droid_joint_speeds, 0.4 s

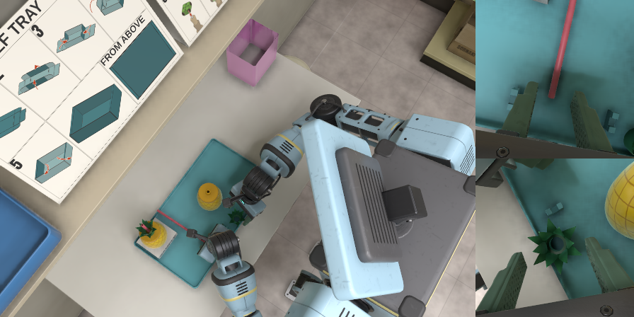R joints 74 11 -81 99 -125 75 10, 395 92 71, 10 36 -93, 96 -27 -1, 64. L joints 28 26 -26 120 -162 100 36, 432 222 42, 35 2 -94, 2 -100 -1, 37. Torso joints 479. Base. Camera 210 336 1495, 19 -26 -94, -83 -56 -2

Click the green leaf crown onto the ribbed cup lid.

[-0.05, -0.07, -0.05, -0.15, -0.06, -0.09, -0.05, 0.41, 0.07, 0.13, -0.17, -0.13, 0.08, -0.20, 0.12, 0.78, -0.001, 0.000, 0.000, 0.000]
